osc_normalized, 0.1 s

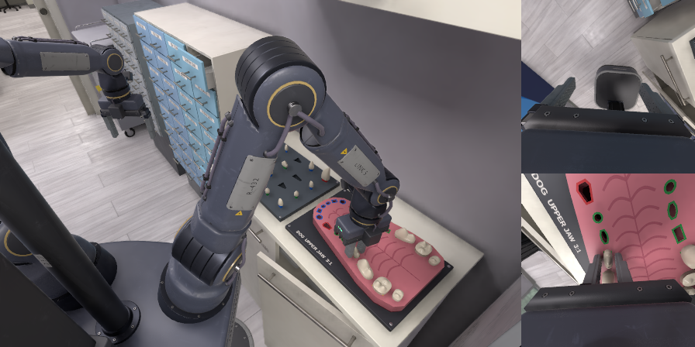R 181 -508 826, 0 0 -100, 44 -90 0, 23. L 456 133 955, 0 0 -100, 0 -100 0, 110. Base. Camera -257 -352 1454, 74 11 -66, 11 -99 -4

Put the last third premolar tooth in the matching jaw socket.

[0.003, 0.002, 0.056, 0.000, 0.000, 0.000, 0.58, 0.000, 0.000, 0.000, 0.000, 0.000, 0.000, -1.00, 0.000, 0.000, 0.000]
